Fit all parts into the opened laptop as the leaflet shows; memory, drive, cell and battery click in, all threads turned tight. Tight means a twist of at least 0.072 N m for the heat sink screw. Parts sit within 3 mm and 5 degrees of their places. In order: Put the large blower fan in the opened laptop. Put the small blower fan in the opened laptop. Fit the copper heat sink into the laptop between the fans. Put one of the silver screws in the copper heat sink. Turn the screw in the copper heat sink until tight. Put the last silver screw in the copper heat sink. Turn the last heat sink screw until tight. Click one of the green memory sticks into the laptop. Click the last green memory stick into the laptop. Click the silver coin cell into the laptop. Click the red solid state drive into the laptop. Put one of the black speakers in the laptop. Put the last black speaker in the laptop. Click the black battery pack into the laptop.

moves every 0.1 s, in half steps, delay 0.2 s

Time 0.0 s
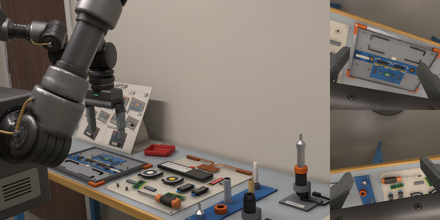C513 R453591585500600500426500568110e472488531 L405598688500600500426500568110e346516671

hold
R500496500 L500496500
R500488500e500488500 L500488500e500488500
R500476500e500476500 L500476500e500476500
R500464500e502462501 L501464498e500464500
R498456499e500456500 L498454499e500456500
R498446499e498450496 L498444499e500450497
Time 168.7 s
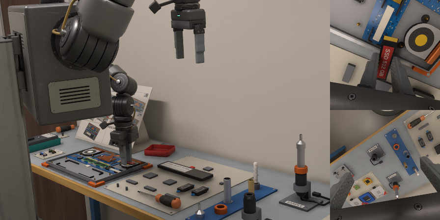C513 R512542580500600500461500592110e507440522 L451650699500600499559501581021e413541729

L469528511
L486522505500504500500
hold
hold
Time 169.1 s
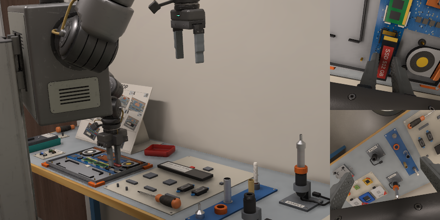C513 R512542580500600500461500592110e507440522 L440654703500600499573501569021e404541729

hold
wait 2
L500502500
L500506497
L500508497
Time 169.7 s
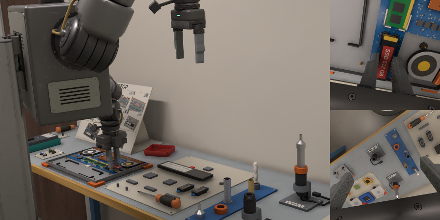C513 R512542580500600500461500592110e507440522 L439655703500600499573501568021e404541729

L498508499
L500506500
L498506499
L500504500
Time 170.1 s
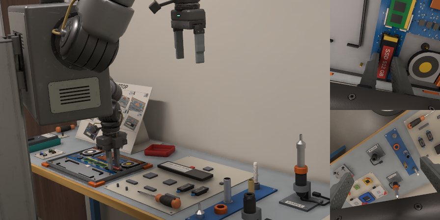C513 R512542580500600500461500592110e507440522 L439656703500600499573501568021e404542729

L500504500
L500504500
hold
hold
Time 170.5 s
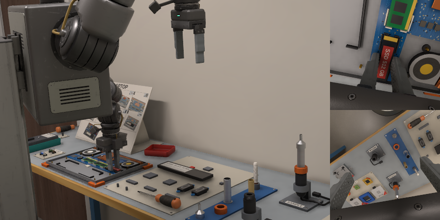C513 R512542580500600500461500592110e507440522 L439658703500600499573501568021e405543729

L500504500
L500508500
L500512500
L500514500
L500518500
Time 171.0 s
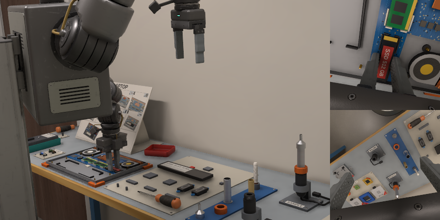C513 R512542580500600500461500592110e507440522 L439658703500600499573501568021e405543729

L500520500
hold
L500520500
hold
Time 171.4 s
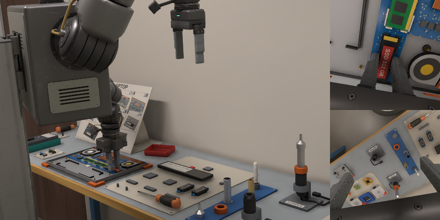C513 R512542579500600500461500592110e507440522 L439658703500600500573501568021e405543729

L500520500500500500500
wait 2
L500514500
L500508500
L500506500
L500504500500500500510
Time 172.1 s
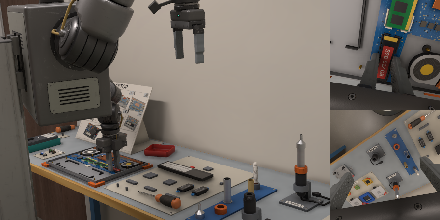C513 R512542579500600500461500592110e507440522 L439658703500600500573500568021e405543729

L500504500500500500506
hold
hold
L501496498
